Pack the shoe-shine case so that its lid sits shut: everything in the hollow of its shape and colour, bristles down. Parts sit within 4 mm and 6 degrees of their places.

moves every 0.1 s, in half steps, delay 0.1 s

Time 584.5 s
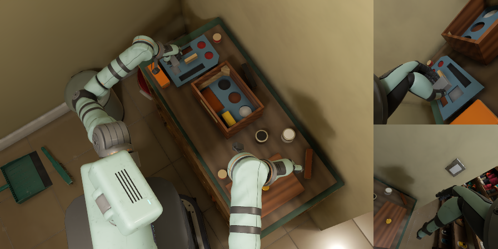C571 R537785312500600500597500524081t513490603i518589604m503590605e503749232 L455877444500600499415500448023t513479604i517443605m503444605e378854393

L497528496
L499506497
hold
hold
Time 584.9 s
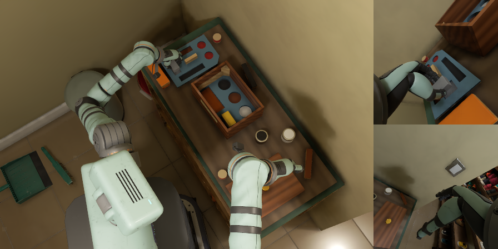C571 R537785312500600500597500524081t513490603i518589604m503590605e503749232 L455885444500600500415500448023t513479604i517443605m503444605e379859389

L500510500502504501500
L502526501504506502500
L500526500502504501500
L498520499
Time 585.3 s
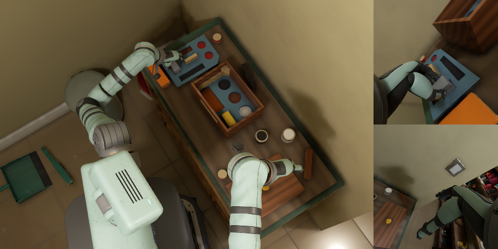C571 R537785312500600500597500524081t513490603i518589604m503590605e503749232 L455889444499600501413500450023t513479604i517443605m503444605e380860388

L499516497
L499512497
hold
hold
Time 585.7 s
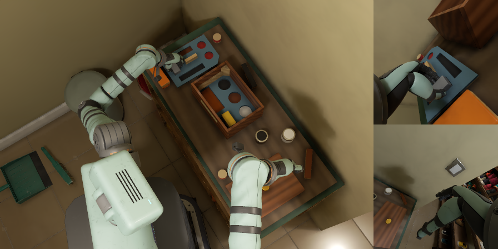C571 R537785312500600500597500524081t513490603i518589604m503590605e503749232 L455893445499600501413500450023t513479604i517443605m503444605e380862387

hold
Lt501491498i500505499m500504499
Lt499500500i500501500m500501500
Lt500501500i500499500m500499500
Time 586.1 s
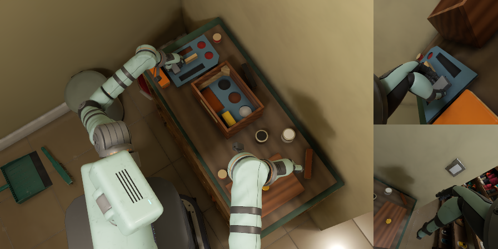C571 R537785312500600500597500524081t513490603i518589604m503590605e503749232 L455893445499600501413500450024t513480605i517443605m503443606e380862387

Lt500501500i500498500m500498500
Lt500501500i500497500m500497500
Lt500502500i500497500m500497500
hold
Li500499500m500498500
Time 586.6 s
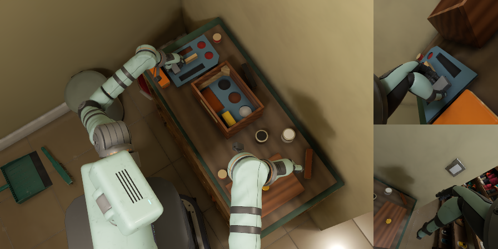C571 R537785312500600500597500524081t513490603i518589604m503590605e503749232 L455893445499600501413500450031t513483605i517439605m503439606e380862387

hold
hold
L499484497
L499462497
L477448488498498504500t500505500i500495500m500495500
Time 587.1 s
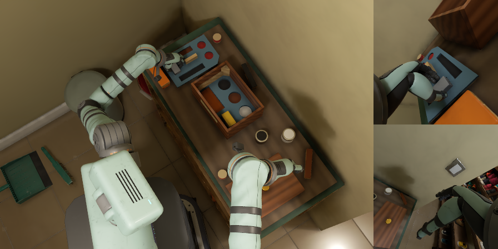C571 R537785312500600500597500524081t513490603i518589604m503590605e503749232 L455891444499600501413500450032t513483605i517439605m503438606e380861387

L440444473492494511500t500511500i500489500m500490500e452458502
L423452466490492515500
L433468469491492513500
L455482478493494510500
